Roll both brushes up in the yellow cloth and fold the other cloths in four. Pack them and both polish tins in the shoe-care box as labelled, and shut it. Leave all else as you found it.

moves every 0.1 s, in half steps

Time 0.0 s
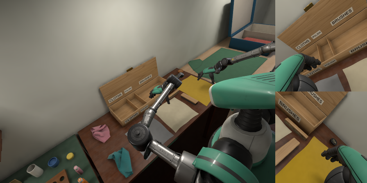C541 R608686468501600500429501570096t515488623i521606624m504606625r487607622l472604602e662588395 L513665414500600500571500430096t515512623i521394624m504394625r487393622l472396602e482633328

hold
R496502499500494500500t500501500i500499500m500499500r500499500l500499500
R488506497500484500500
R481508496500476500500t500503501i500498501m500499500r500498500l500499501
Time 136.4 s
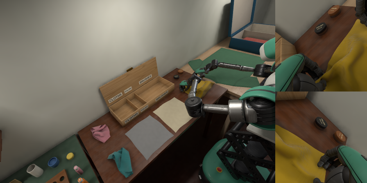C541 R614723522497600502425497567026t516531622i521570624m504576624r487575622l472577610e712682473 L575721489499600502547502412000t515455622i520442625m504445624r488448622l473446609e558663387

R502504500502500500500t501508499i500493499m500493500r500493500l500494500
R502504500502500500500t500506499i500494499m500494500r500494500l500494500 L500500500
Rm500495500r500495500l500495500
R502504500502500502500t500502500r500495500l500495500
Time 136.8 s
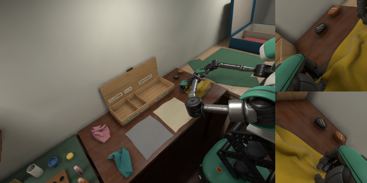C541 R614723522497600503425495566011t516539620i521563623m504567624r487567622l472569610e713682473 L575721489499600502547502412000t515455622i520442625m504445624r488448622l473446609e558663387

Rt499498501m500498500r500496500l500496500
Rt499495502i500501501m500499501r500496500l500497500
Rt499493502m500500501l501498500
Rt499493503i500502502l501498500
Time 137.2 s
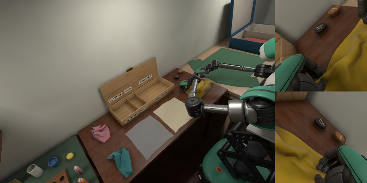C541 R614723522495600504426494566012t516538621i521563624m504566624r487562622l472565610e713682473 L575721489499600502547502412000t515455622i520442625m504445624r488448622l473446609e558663387

Rt499493503i500501501r500499500
Rr500499500l500498500
Rm500499500r500498500
R500502500t499493502r500499500l499500500
R500498500t499492501i500501500r500503500l500503500
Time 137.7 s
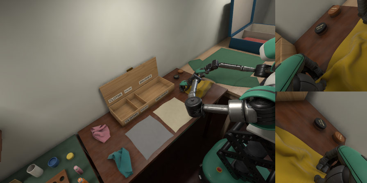C541 R614723522495600504426494566013t516537622i521564625m504566625r487561622l473563610e713682473 L575721489499600502547502412000t515455622i520442625m504445624r488448622l473446609e558663387

R500494502t499489502i500505501m500504501r500509500l500508500
R497492503t500494501i500502500m500501500r500505500l500505500
R494492507t500491501i500506500m500506500r500508500l500508500
R494494507t500499500i500500499m499500500r500501500l500501500
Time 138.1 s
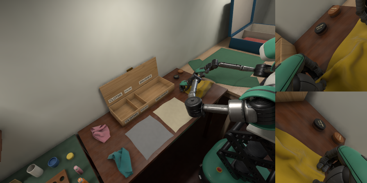C541 R614722522496600503425495566025t515527624i521567625m504567625r487567622l472569610e712681473 L575721489499600501547502412000t515455622i520442625m504445624r488448622l473446609e558663387

R494496509498500498500t500494500i500505500m500505500r500506500l500506500
R491498510t500499500i500501500m500501500r500501500l500501499
R491500510498500498500t500494500i500507500m500506500r500506500l500506499
R494500507498500498500t500495500i500505500m500505500r500505500l500505500
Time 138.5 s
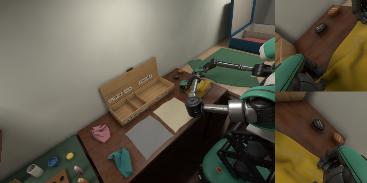C541 R612722524497600502425496566034t515522624i521571625m504572625r487572622l472574609e710681474 L575721489499600502547502412000t515455622i520442625m504445624r488448622l473446609e558663387

R497502505498500498500
R498506502498500498500
R500510500
R500510500498500500500
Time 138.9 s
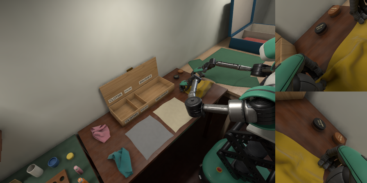C541 R612722525499600502425498566042t515518624i521575625m504576625r487576622l472579610e708681474 L575721489499600502547502412000t515455622i520442625m504445624r488448622l473446609e558663387

R500510500
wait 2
Rr500499500
hold
R502508498t501502500m500499500r500498500
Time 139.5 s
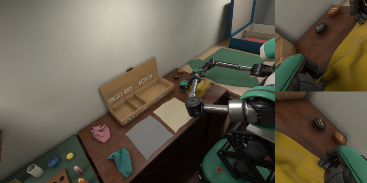C541 R612723525499600501425499567043t515518624i521575625m504576625r487576622l472579610e707681474 L575721489499600502547502412000t515455622i520442625m504445624r488448622l473446609e558663387

Rt501504500i500499500r500495500l500494500
R503508497t501509499i500497500m500498500
R503508497t501514498i500494499m500497499
R503508497t502519496i499491499m500496499r500498500
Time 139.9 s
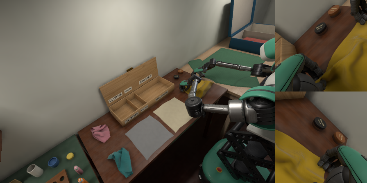C541 R612723525499600500425499567037t515521624i521574625m504574625r487571622l472573610e708681474 L575721489499600502547502412000t515455622i520442625m504445624r488448622l473446609e558663387

R503506497i499492499m500495499r500498500l501498500
R503504495t501514496i500491498m500494499r500496500l501496500
R506504493i500493499m500494500r500496500l500495500
R508504494t500507499i500494499m500495500r500496500l500496500
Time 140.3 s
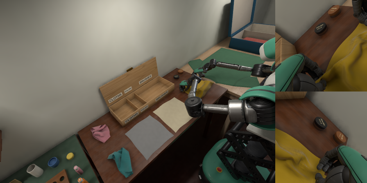C541 R613723524499600501425498566007t516542619i521562623m504567623r487568622l473569610e709681474 L575721489499600502547502412000t515455622i520442625m504445624r488448622l473446609e558663387

R505502495i500496499m500496500r500496500l500496500
R505502495500500500500t500504499i500496499m500497500r500496500l500496500
R505502495t500504499i500496500m500496500r500496500l500496500
R505502495i500496500r500497500
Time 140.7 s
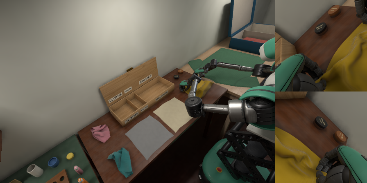C541 R614723523499600501425498566001t517545619i521559623m504563623r487563622l472565610e711681474 L575721489499600502547502412000t515455622i520442625m504445624r488448622l473446609e558663387

R503502495500500500500t500504499m500497500r500497500l500498500
R503502495t501506499i500494499m500497500r500497500l500497500
R503502495500500500500t501506498r500497500
R503504497t501507498i500493498m500497500r500497500l500497500
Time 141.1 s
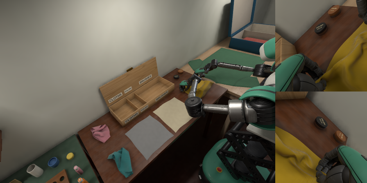C541 R614723522498600502425498566000t516546620i521558624m504559623r487559622l472561610e712682473 L575721489499600502547502412000t515455622i520442625m504445624r488448622l473446609e558663387

R503504497500500500500t501508497i499492498m500497500r500497500l500497500
hold
Rt501508497r500498500l500498500
Rt501509497i500491497m500497499r500498500l500498500
Rt501510496i500490497
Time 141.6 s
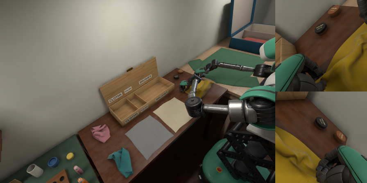C541 R614723522498600502425497566000t516546621i521558625m504557624r487555622l472557610e712682473 L575721489499600502547502412000t515455622i520442625m504445624r488448622l473446609e558663387

hold
Rr500499500l501499500
Rt501510496m501497499
R502504498i499489496
R502502498
Rt501511496r500499500l500499500
hold
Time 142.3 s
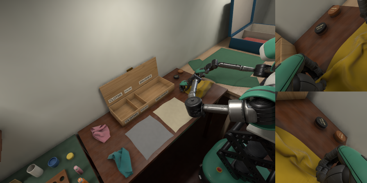C541 R615723521498600502425497566000t516547621i521558625m505557624r487554622l473556610e712682473 L575721489499600502547502412000t515455622i520442625m504445624r488448622l473446609e558663387

Rm500496499
hold
Ri500488496
R500500500500500500500r500499500l500499500 L500498500
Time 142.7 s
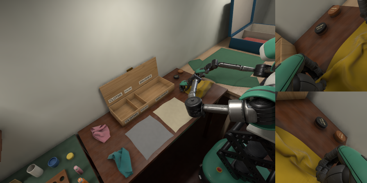C541 R615723521498600502425497566000t516547621i521559625m504556625r487553622l473555610e712682473 L575721489499600502547502412000t515455622i520442625m504445624r488448622l473446609e558663387

R500494500t502511495 L502492500
R502488498502498500500i499488496m500496498 L502486498502502500500
R502480498 L500482498503504503500
R503478497502498502500 L501482496e491488496
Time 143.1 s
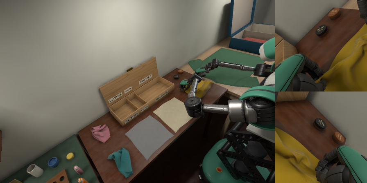C541 R615721521498600503425497566000t516546622i522558625m504556624r487552622l473554610e713681473 L576719489498600503546503411000t515455622i520442625m504445624r488448622l473446609e558662386

R501476496502496502500t502512495 L503480497502502500500e491486496
R503480497 L503482497502502500500
R502480498502498502500m500496498 L500482498502502500500
R500486498r500499500l500499500 L500490498502502500500
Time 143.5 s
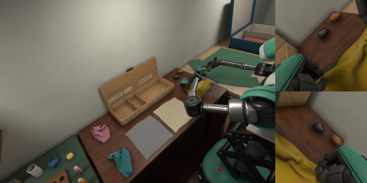C541 R615717521496600503424495564000t516546622i522558626m504556624r487552622l473554610e715680474 L576715488498600504545505411000t515455622i520442625m504445624r488448622l473446609e556660385

hold
hold
L500500500
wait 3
L502498498
hold
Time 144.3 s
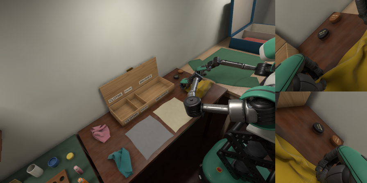C541 R615716521496600503424494564000t516546622i522558626m504556624r487551622l472553610e715680474 L576714488498600505544505411000t515455622i520442625m504445624r488448622l473446609e556660385

L500498498
hold
hold
R503490497502498500500 L503492497502500500500
R505480495503498503500 L506484491505500503500
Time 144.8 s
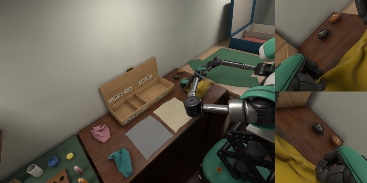C541 R615715520496600504423494564000t516546622i522558626m504556624r487551622l472553610e715680474 L576714488498600505544505411000t515455622i520442625m504445624r488448622l473446609e556660385

R508470492505498507500 L509474488507500504500
R511468488506498508500 L512470484509500504500
R513466487508498508500 L514466483511500505500
R513466487508498510500 L515468479511500507500
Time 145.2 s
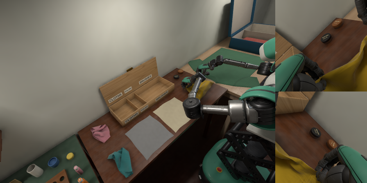C541 R617709519490599508423487562000t516546622i522558626m504556624r487551622l472553610e720679474 L578708485494599511544513411000t515455622i520442625m504445624r488448622l473446609e554659381

R516470483506498510500 L517472479511500505500
R519474482506498510500 L517474477509500504500
R519474478508496510500e543484493 L520474474511500505500
R522476476508496510500 L521476472511500507500
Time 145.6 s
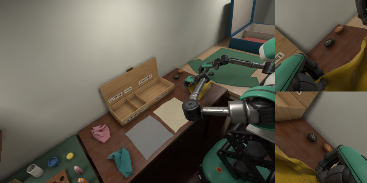C541 R620703515483598513423479560000t516546622i522558626m504556624r487551622l472553610e728677472 L582702481491598519543521412000t515455622i520442625m504445624r488448622l473446609e552659377

R525480473508496510500 L523480470511500507500e491496484
R525486473508498510500 L523484470511500507500
R525490473508498510500 L525488471513500505500
R525494473508498512500 L525494471513500505500
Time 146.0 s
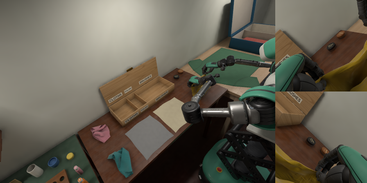C541 R625700510476595518424470557000t516546622i522557626m504556624r487551622l472553610e737674469 L587699475487595527542530415000t515455622i520442625m504445624r488448622l473446609e550659374

R527496471509498512500 L526496469513498507500
R528498469509498512500 L526496469513498507500
R526498469508498512500 L526496469513498507500
R525500471508498510500 L523500470513498507500
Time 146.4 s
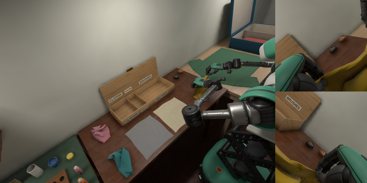C541 R630699504467591524426459554000t515546622i522557625m504556624r487551622l472553610e748670464 L592698469482592536541540418000t515455622i520442625m504445624r488448622l473446609e550662371

R525504473508498510500 L523504470513498507500e503510495
R524508475508498510500 L523508472513498505500
R522514474508498510500 L522512474511498505500
R522520474508498510500 L522518474511498507500
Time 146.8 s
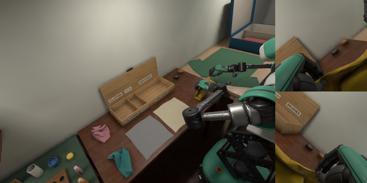C541 R635700499460587529429451550000t515546622i522557625m504556624r487551622l472553610e755667458 L596699464477587544541549423000t515455622i520442625m504445624r488448622l473446609e551665369

R520524476508498512500 L522522476511498507500
R519522480506500510500 L519522480511498505500
R513514489503500505500e511514470 L511516486
R505506497502500502500t502513494e504502491
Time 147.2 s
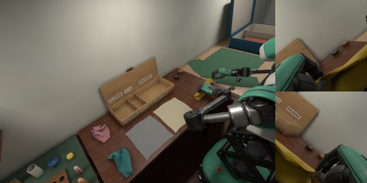C541 R638704495454583532432444548000t515546622i521557625m504556624r487551622l473553610e759671449 L600703460474583549540556427000t515455622i520442625m504445624r488448622l473446609e553670368

L500502500500500502500
hold
hold
hold
hold
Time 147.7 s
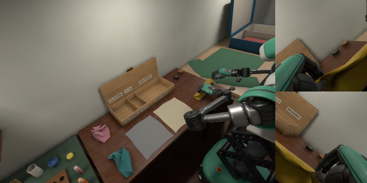C541 R638704495454583532432444547000t515546622i521557625m504556624r487551622l473553610e759671449 L600704460473583549539556427000t515455622i520442625m504445624r488448622l473446609e553670369

R503506495502500502500 L503506495502500500500
R509512490503498505500 L509512490506498501500
R512520484505498507500 L512520484507496504500
R514524485506498508500 L514522485511496507500
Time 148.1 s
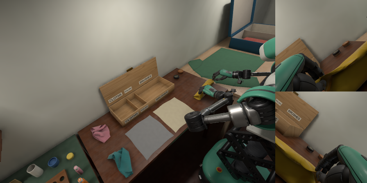C541 R639707493451580533434440545000t515546622i521557625m504556624r487551622l472553610e760674444 L601706458471580552539559430000t515455622i520442625m504445624r488448622l473446609e554672368

R513528487506498510500 L512526484511496507500e512518503
R510526490506500510500 L509526488509496504500e509514504
R505524495506500508500 L506524493507498504500
R501524496506500508500 L502522498507500504500
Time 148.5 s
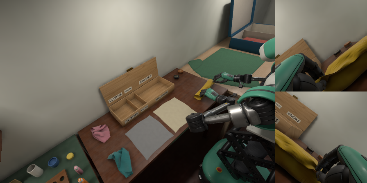C541 R641712492446576536437435543000t515546622i521557625m504556624r487551622l473553610e760681432 L603711456467576556539565434000t515455622i520442625m504445624r488448622l473446609e557676369

R500522500505500507500 L500520500507500506500
R500520500503500505500 L500520500507500504500
R500516502503500505500 L500518500505500503500
R500514500 L498514502
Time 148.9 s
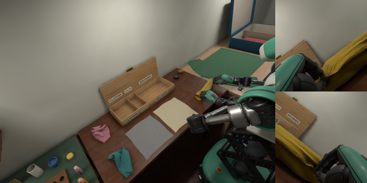C541 R641716492442572538440431540000t515546622i521557625m504556624r487551622l473553610e757686425 L603715457465572560536569438000t515455622i520442625m504445624r488448622l473446609e558678369

R500508500502500502500
L500502500
hold
L500500500
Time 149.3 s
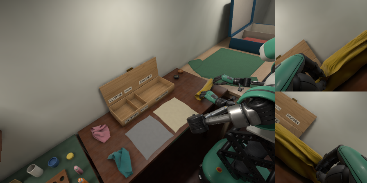C541 R641716491442572539441430540000t515546622i521557625m504556624r487551622l473553610e756687424 L603716457465572560536569438000t515455622i520442625m504445624r488448622l473446609e558678369

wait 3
L498502502
hold
R500502502
hold
hold
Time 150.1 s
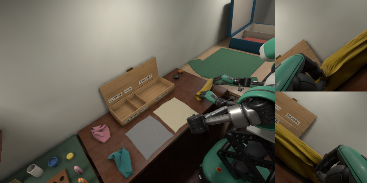C541 R641716492442572539441430540000t515546622i521557625m504556624r487551622l473553610e756687424 L602716457465572560536569438000t515455622i520442625m504445624r488448622l473446609e558678368

hold
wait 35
R502502500t502511495m500496499r500501500l500501500 Lt502489495i500512496
R502504500t501502499i499494498m500499500r500504500l500504500 L500502498t501498499i500506498m500499500r500497500l499496500
R502504498t500491502i499500500m500503501r500507500l499508500 L500504498t500508502i500500499m500496502r500493500l499493500
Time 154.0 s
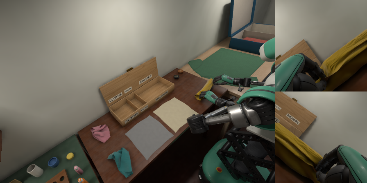C541 R641717491442572539440430540000t515545622i521557625m504556625r487553622l472555610e756687424 L603716456465572560536569438000t515455622i521443625m504445624r488447622l472445609e558678368

R502506498t500489503i500502500r500507500l500505499 L503506497t500511503i500498500m500495502r500492500l500495500
R504506499t500484503i500507500m500507501r500508500l500506500 L503506497t500515502i500493500m500493501r500492500l500494500
R505504497t500492501i500503500m500502500r500503500 L505504497502500500500t500508501i500496501m500497500r500497500
R505502495t500492500i500506500m500506500r500507500l500508500 L505502495t500507500i500494500m500494500r500494500l500493500
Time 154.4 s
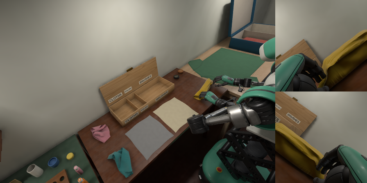C541 R642718491442572539440430540015t515531625i521562625m504561626r487561622l472562609e756687422 L603717456465572560536570438016t515469624i521438625m504439625r488439622l472438609e559679368

R505500495t500499500i500501500m500501500r500502500l500503500 L506502493t500502500i500499500m500498500r500497500l500496500
R508500494t500496500i500505500m500505500r500505500l500506500 L506500491t500504500i500496500m500495500r500495500l500494500
R510498490t500499500i500502500m500502500r500502500l500502500 L509496490t500502500i500498500m500498500r500498500l500497500
R515494487t500497500i500504500m500504500r500504500l500504500 L511494486t500503500i500497500m500497500r500497500l500496500
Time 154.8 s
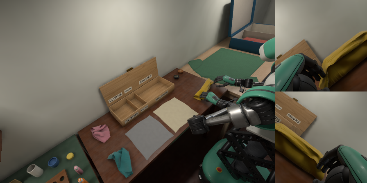C541 R644718489442572539440430540022t515528625i521566625m504565625r487566622l472568609e757686420 L605717454465572560536570438023t515472624i521434625m504434625r488434622l472432609e559680368

R518492484i500501500m500502500r500502500l500501500 L515492481i500498500
R520492482t500497500i500502500m500503500r500502500l500503500 L515490479t500502500i500498500m500498500r500498500e502500502
R520490482 L516490477t500502500i500498500m500498500r500498500l500498500
R520490482t500498500i500502500r500502500 L517490479
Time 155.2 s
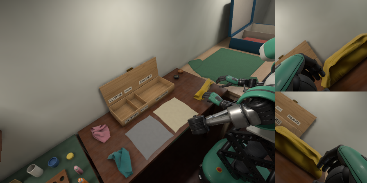C541 R648716486442572539440430540027t515525625i521568625m504568625r487568622l472571609e760683415 L608715450465572560536570438027t515474624i521432625m504432625r487431622l472429609e559680368

R520490484i500502500m500501500 L517492479t500502500
R518492486t500499500 L514492483i500499500m500499500r500499500
R513494489 L509494488
R508496494 L506496493
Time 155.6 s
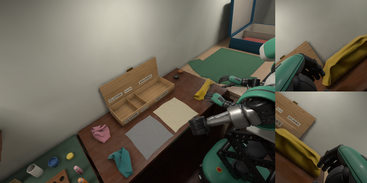C541 R651714483442572539440430540029t515525624i521569625m504569626r487570622l472571609e762680411 L610714447465572560536570438030t515476624i521431625m504431625r487430622l472429609e560681367

hold
R500500500
hold
Rt500498500i500502500m500502500r500502500l500503500 L498498500t500501500i500499500m500499500r500499500l500499500
R494494499 L490498498498504500500
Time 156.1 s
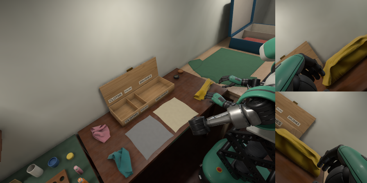C541 R651714483442572539440430540030t515524624i521570625m504570626r487570622l472572609e762680411 L611714446465572560536570438030t515476624i521430625m504430625r487430622l472428609e560681367

R488486499500502498500t500498500m500502500 L482498496496508499500t500502500i500498500m500498500r500498500l500498500
R480480499t500496500i500503500m500503500r500503500l500503500 L477498495497510497500
R478478499498504498500t500498500i500502500m500502500r500502500l500502500 L473496492497512497500t500503500i500498500m500497500r500497500l500497500e468464470
R476476499t500494500i500505500m500505500r500505500l500505500 L469496491497514497500i500498500r500498500e465456465
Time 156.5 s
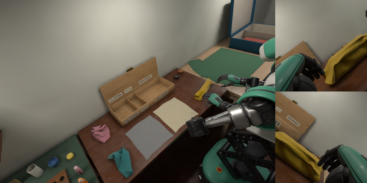C541 R647711483444573539440431542037t515521624i521573625m504573626r487573622l472576609e762681414 L606713445471574561532567434035t515478624i521428625m504428625r487427622l472426609e555676362

R474472498498504500500t500498500i500502500m500502500r500502500l501502500 L467496490494514499500t500503500i500498500m500498500r500498500l501497500
R471472500t500493500i500506500m500507500r500507500l501506500 L465496490494516499500i500498500m500498500r500498500
R469472499500504500500t501498500i500501500m500501500r500502500l500501500 L465496490494516499500t500503500i500498500m500498500r500498500l500497500
R467472499498504498500t501494500i500506500m500506500r500506500l500506500e487512540 L463494492495516497500i500497500m500497500r500497500
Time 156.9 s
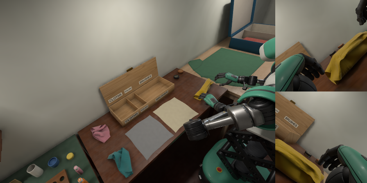C541 R641705483445573540441432544047t515516624i521578625m504578626r487579622l472580609e760683419 L599712443478577560526564428041t515481624i521426625m504425625r487425622l473423609e549667352

R467474499498504498500t500499500i500502500m500501500r500501500l500501500e487512540 L463494492493516496500t500502500l500498500
R469478499t500493500i500507500m500507500r500506500l500506500e483512537 L465494492492516498500t500503500i500497500m500497500r500497500l500497500
R471482500500504500500t500498500i500501500m500501500r500501500l500501500e479518528 L467496492494516499500
R472484498t500493500i500506500m500506500r500506500l500506500e476520525 L468496495494516499500t500503500i500497500m500497500r500497500l500497500
